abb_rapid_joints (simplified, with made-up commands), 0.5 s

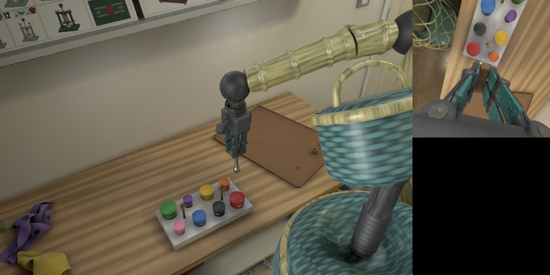R joints 133 25 68 117 -56 -74 -25, 556 37 245, 1 0 -100, 97 23 1, 17. Torso joints 519. Camera -194 346 949, 75 -21 -63, -32 -94 -7
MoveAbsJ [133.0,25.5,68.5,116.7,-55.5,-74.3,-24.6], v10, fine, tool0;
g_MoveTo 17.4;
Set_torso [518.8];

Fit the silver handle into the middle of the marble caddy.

MoveAbsJ [131.6,13.0,69.8,111.5,-53.7,-69.4,-14.8], v300, fine, tool0;
g_MoveTo 8.0;
Set_torso [517.6];
